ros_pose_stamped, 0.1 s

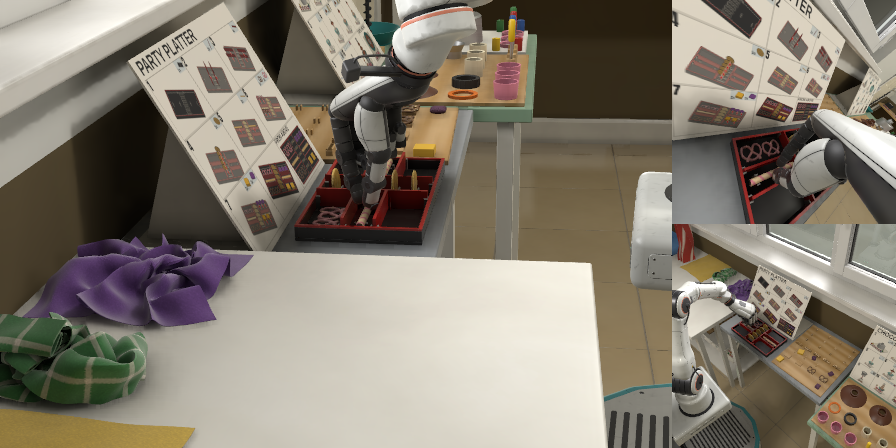R 540 227 780, 0 0 -100, 74 -67 0, 0, tips 21 54 177, 23 79 179, 9 62 106, -14 57 94, -30 56 85. Base. Camera 168 1582 1266, 27 -89 -35, -96 -28 -4
pose: {position: {x: 0.5397, y: 0.2266, z: 0.7798}, orientation: {x: 0.914, y: 0.405, z: 0.002, w: 0.000}}
gripper: {position: 0.0000}
thumb: {thumb_x: 0.0212, thumb_y: 0.0541, thumb_z: 0.1766}
index: {index_x: 0.0231, index_y: 0.0791, index_z: 0.1785}
middle: {middle_x: 0.0088, middle_y: 0.0624, middle_z: 0.1056}
ring: {ring_x: -0.0140, ring_y: 0.0570, ring_z: 0.0942}
little: {little_x: -0.0303, little_y: 0.0555, little_z: 0.0848}
base: {forward: 0.0000, left: 0.0000, turn_left: 0.000}

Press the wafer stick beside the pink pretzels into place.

pose: {position: {x: 0.5403, y: 0.2273, z: 0.7738}, orientation: {x: 0.914, y: 0.405, z: 0.000, w: 0.007}}
thumb: {thumb_x: 0.0212, thumb_y: 0.0537, thumb_z: 0.1770}
index: {index_x: 0.0230, index_y: 0.0786, index_z: 0.1787}
middle: {middle_x: 0.0090, middle_y: 0.0615, middle_z: 0.1051}
ring: {ring_x: -0.0141, ring_y: 0.0568, ring_z: 0.0946}
little: {little_x: -0.0301, little_y: 0.0558, little_z: 0.0841}
